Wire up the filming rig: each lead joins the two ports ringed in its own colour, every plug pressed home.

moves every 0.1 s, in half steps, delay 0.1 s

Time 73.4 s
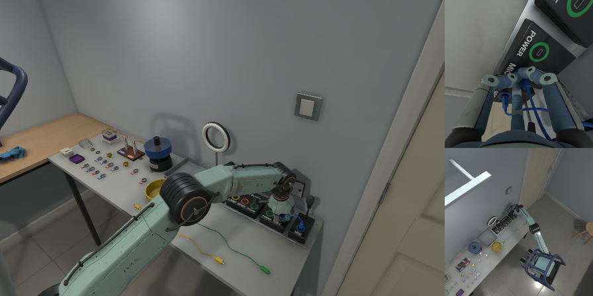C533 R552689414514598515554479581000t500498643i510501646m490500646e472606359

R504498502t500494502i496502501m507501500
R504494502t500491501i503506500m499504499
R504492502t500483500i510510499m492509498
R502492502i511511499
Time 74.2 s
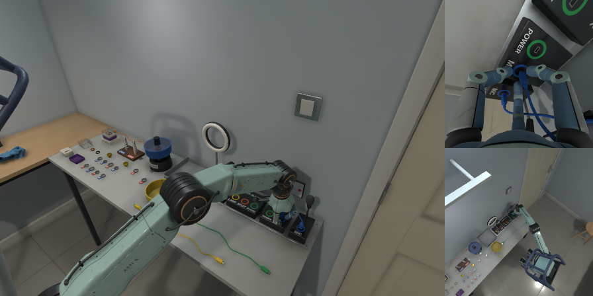C533 R552687415516597517554477581029t500479646i520512646m480511646e470603358

R498484498528500481500
R498486498528500481500
R498486500528500481500
R498488498526500481500
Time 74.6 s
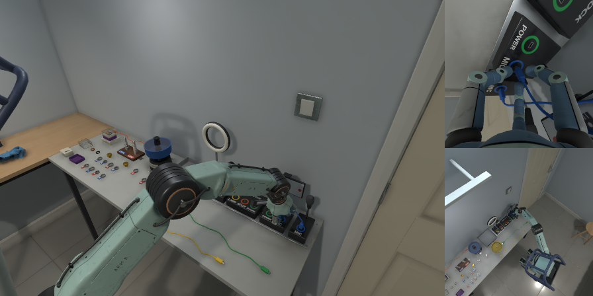C533 R552684415527590533550457575027t500479646i519511647m482511646e466594354

R500492496516502488500
R500498498
hold
hold
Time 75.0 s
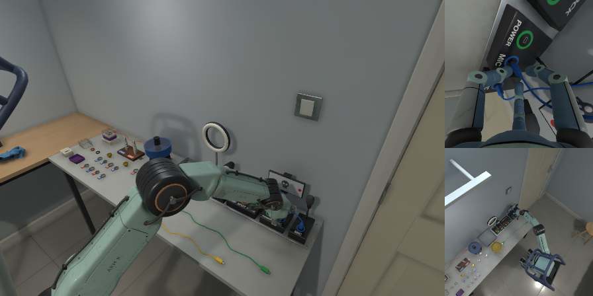C533 R552682415535583544546444569027t500479646i519511647m482511646e462589351

hold
R502498504491498509500
R503498506482498516500
R503500506478500518500
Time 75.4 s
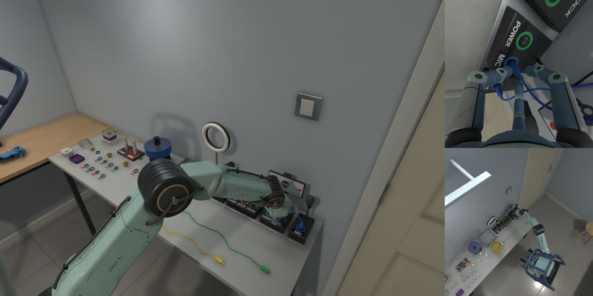C533 R552682416530587539549451573027t500479646i519511647m482511646e464591352

R504500504478502520500
R504498504476502519500
R506498505476500519500
R504498504480500518500
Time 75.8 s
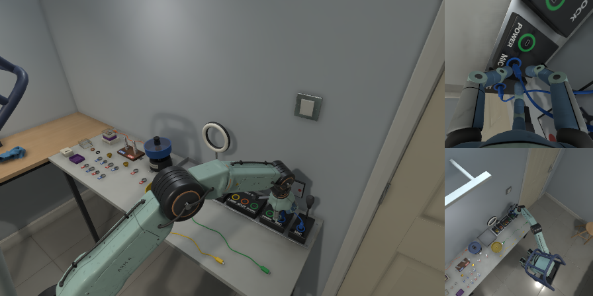C533 R553681416517596522555473579027t500479646i519511647m482511646e470602357

R504500504484500514500
R502500502489500509500
hold
R500500500500500500500
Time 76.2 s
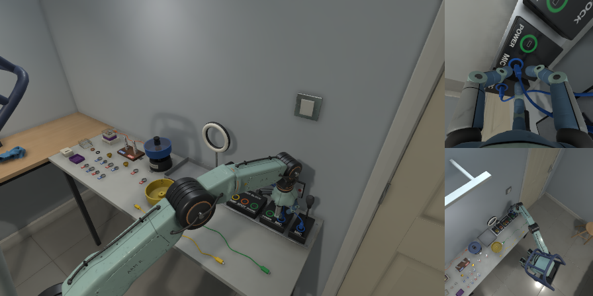C533 R553681416510599514557483581027t500479646i519511647m482511646e474611360

R500500500t500504500i495497499m503498500
hold
Rt500504500i495497499m503498500
Rt500504500i496497500m504498500
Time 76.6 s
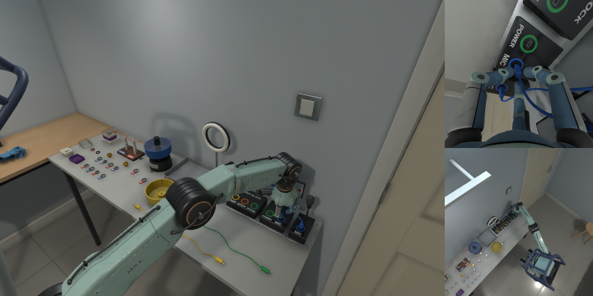C533 R553681416510599514557483581020t500482646i515509646m484509646e474611360

Rt500504500i497498500m503498500
Rt500504500i496498500m504498500
Rt500504500i496498500m504498500
Rt500504500i496498500m504498500
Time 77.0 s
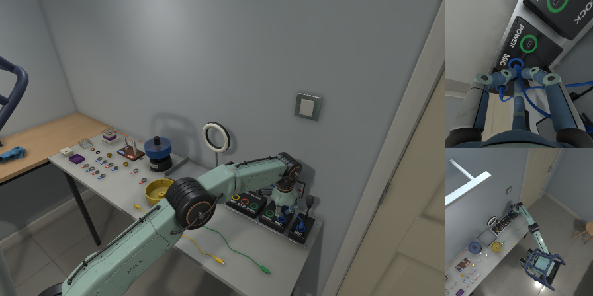C533 R553681416510599514557483581009t500487646i510506646m488507646e474611360

Rt500504500i496497500m504498500
Rt500505500i496497500m500499500
Rt500504498i495497497m505497497
Rt500512494i484491490m516491491
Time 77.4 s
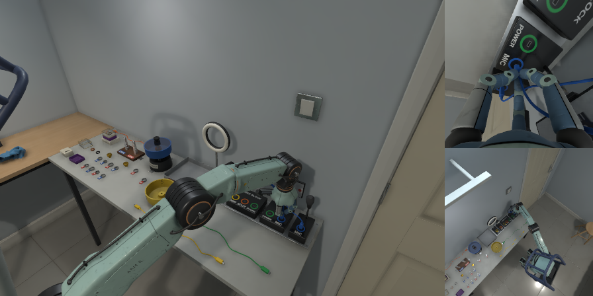C533 R553681416510598514557483581004t500491647i508505647m489506647e474611360

Rt500518489i476486482m525486483
Rt500514492i479488485m522488486
Rt500516490i477487482m523487483
Rt500518489i474486480m526486481
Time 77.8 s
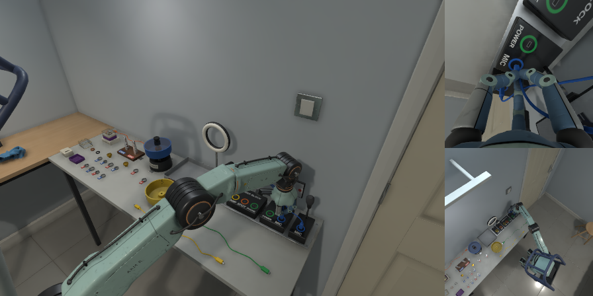C533 R553681416510599514557483581001t500493645i507504647m491505646e474611360

Rt500519488i473485479m527485480
hold
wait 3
R500506500
R500512500
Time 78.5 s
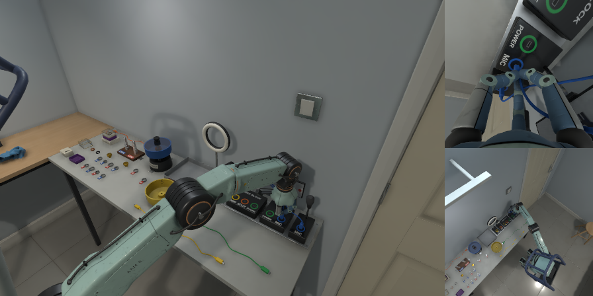C533 R553681416510598514557483581001t500493645i507504647m491505646e474611360

R502516500
R502520498
R502524498
R502530500
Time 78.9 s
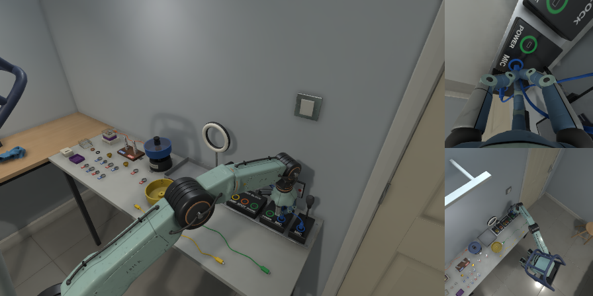C533 R552682416510598515556482581001t500494645i507504647m491505646e474610360

R502532500
R502530500
R502536500
R504540500
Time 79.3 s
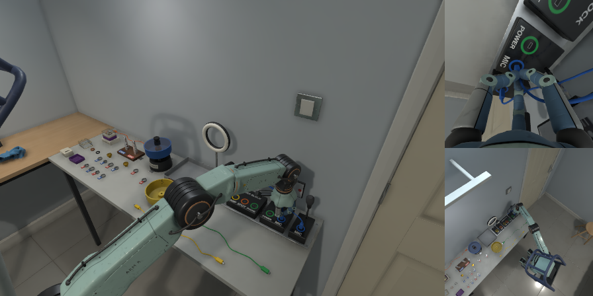C533 R552683416511598515556482580001t500494645i507504647m491505646e474610360

hold
hold
R502532502
R502522502t500518489i474485479m526485480
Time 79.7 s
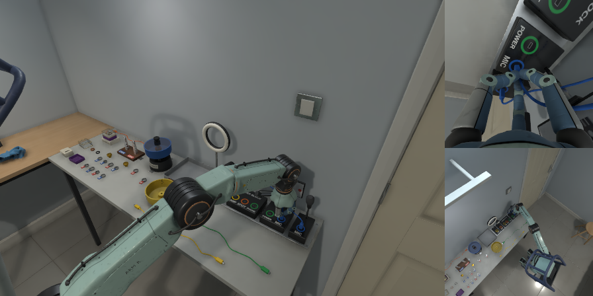C533 R552683416511598515556481580001t500494645i507504647m491505646e474610360

R502514502t500511493i482489486m519489487
R502510502t500497499i498499495m503498496
R502506502t500487501i509506499m492505500
R502500500t500485502i511507500m490506500
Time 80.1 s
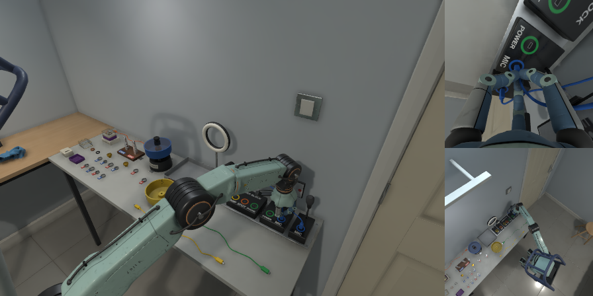C533 R553683416510598514557483581005t500490644i509505645m490505645e474611360

R500490500t500485503i512507502m490507502
R498482498t500494501i506503501m495503501
Rt500499500i502501500
Rt500502500i499500500m501500500
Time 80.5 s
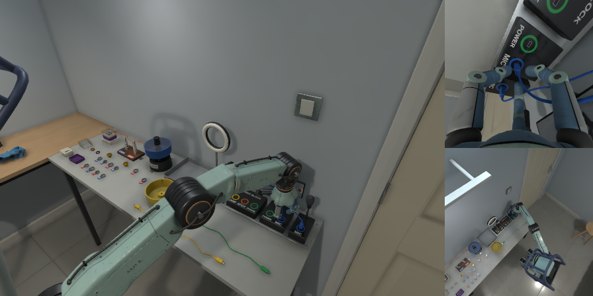C533 R553681416510598514557483581028t500477647i519511646m481511647e474610360

hold
Rt500501500
hold
R498488498t500499500i501500500m499501500
R494468495
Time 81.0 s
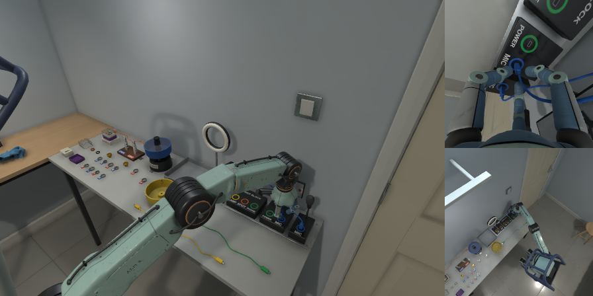C533 R553681416510599514557483581026t500479647i518511646m482511647e474609360

R484454484491492495500
R465452472475478489500m499500500
R450464464463468486500
R446482464457462487500
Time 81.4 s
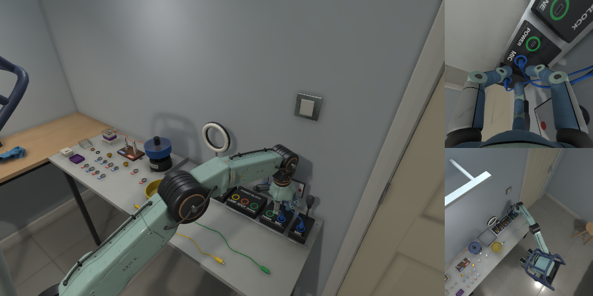C533 R548671411514599504547490588028t500478647i519511646m481511647e466599359

R450498464455460489500
R454508466455458491500
R453512470455458493500
R455514473455458493500
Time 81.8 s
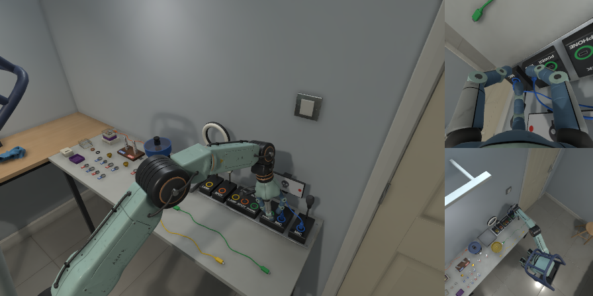C533 R538671404524595481522513597028t500478647i519511646m481511647e458592360

R457514473454458495500
R459514471454456497500
R459514471456456499500
R459514471456458499500
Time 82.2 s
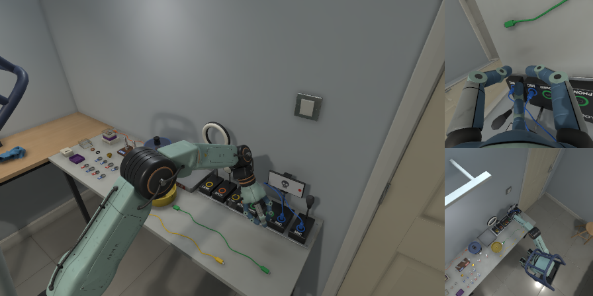C533 R529673397537584461492545589028t500478647i519511646m481511647e451588363

R455516469456458501500
R456518467455458503500
R458522465459460505500
R460528465463466506500
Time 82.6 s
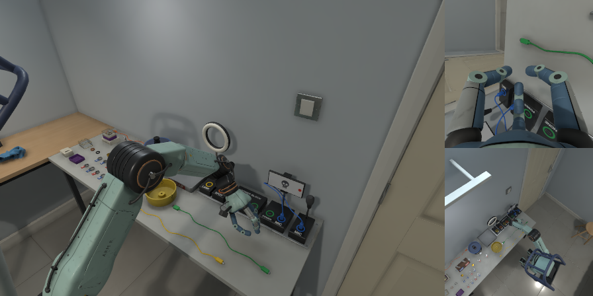C533 R519677389553568449463572558028t500478647i519511646m481511647e443583363

R471532469473478505500
R489534477
R500526486
R501512494500500500500
